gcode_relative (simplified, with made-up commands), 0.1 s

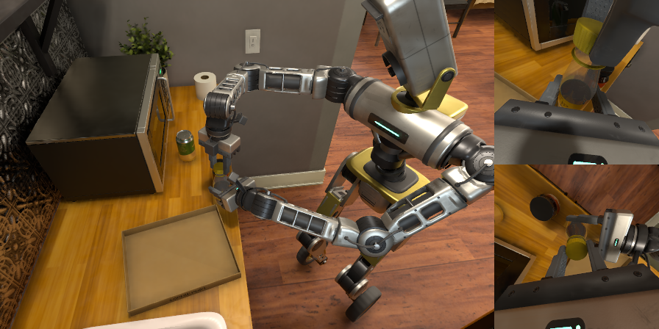R 479 -255 158, 7 3 -100, -37 93 0, 37. L 480 -265 68, 13 -92 -37, -99 -14 0, 52. Camera 766 292 793, -40 -57 -71, -82 57 0

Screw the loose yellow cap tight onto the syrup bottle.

T1 G91 G1 X-0.5 Y-0.7 Z-2.1 A-0.1 B1.4 C0.0 S31.6
T2 G91 G1 X0.0 Y0.0 Z0.0 A0.0 B0.0 C0.0 S49.0
